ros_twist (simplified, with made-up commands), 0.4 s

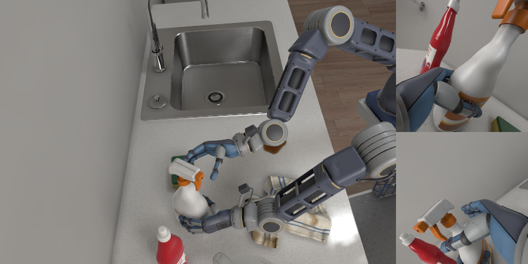R 940 18 1263, 77 62 -14, 61 -78 -10, 81, tips 13 -7 104, 18 86 105, 4 87 105, -11 87 102. L 976 41 1114, 54 -81 -20, -83 -55 -1, 73, tips 13 3 104, 18 -82 106, 3 -83 105, -10 -82 102. Camera 1015 553 2028, -10 -65 -75, -96 25 -9

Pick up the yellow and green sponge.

right_twist: {linear: {x: -0.031, y: -0.059, z: -0.023}, angular: {x: -0.41, y: 0.18, z: 0.19}}
right_gripper: {position: 0.081}
right_thumb: {thumb_x: 0.000, thumb_y: 0.000, thumb_z: 0.000}
right_index: {index_x: 0.000, index_y: 0.000, index_z: 0.000}
right_middle: {middle_x: 0.000, middle_y: 0.000, middle_z: 0.000}
right_ring: {ring_x: 0.000, ring_y: 0.000, ring_z: 0.000}
left_twist: {linear: {x: 0.000, y: 0.000, z: 0.000}, angular: {x: 0.00, y: 0.00, z: 0.00}}
left_gripper: {position: 0.081}
left_thumb: {thumb_x: 0.000, thumb_y: 0.016, thumb_z: -0.002}
left_index: {index_x: 0.000, index_y: -0.015, index_z: -0.003}
left_middle: {middle_x: 0.000, middle_y: -0.012, middle_z: 0.000}
left_ring: {ring_x: 0.000, ring_y: -0.017, ring_z: 0.000}
